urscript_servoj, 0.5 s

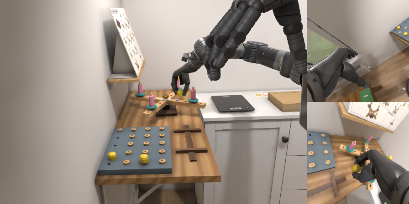R joints 100 77 -85 116 -120 88 -101, 462 -411 169, 5 6 -100, 76 -65 0, 22, tips 16 27 124, 24 65 125, 6 64 126, -10 43 56, -22 42 51. L joints 11 127 32 102 120 -80 30, 365 329 443, 0 0 -100, -100 0 0, 96, tips 15 12 123, 21 -106 124, 4 -106 125, -13 -107 122, -28 -104 102. Torso joints 264. Base. Camera 472 685 526, 10 -93 -34, -100 -8 -5
servoj([1.7388, 1.3474, -1.4819, 2.0216, -2.0868, 1.5315, -1.7697]) # right
rq_move(195) # right
set_thumb([0.016, 0.027, 0.124]) # right
set_index([0.024, 0.065, 0.125]) # right
set_middle([0.006, 0.064, 0.126]) # right
set_ring([-0.010, 0.043, 0.056]) # right
set_little([-0.022, 0.042, 0.051]) # right
servoj([0.1837, 2.2226, 0.5623, 1.7871, 2.1019, -1.4008, 0.5173]) # left
rq_move(0) # left
set_thumb([0.015, 0.012, 0.123]) # left
set_index([0.021, -0.106, 0.124]) # left
set_middle([0.004, -0.106, 0.125]) # left
set_ring([-0.013, -0.107, 0.122]) # left
set_little([-0.028, -0.104, 0.102]) # left
set_torso([0.264])
set_base([0.000, 0.000, 0.0000])

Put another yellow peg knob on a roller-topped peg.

servoj([1.7478, 1.6333, -1.4072, 1.9584, -1.9891, 1.4321, -2.1087]) # right
rq_move(234) # right
set_thumb([0.017, 0.045, 0.119]) # right
set_index([0.022, 0.056, 0.123]) # right
set_middle([0.006, 0.056, 0.122]) # right
set_base([0.000, 0.000, 0.0002])
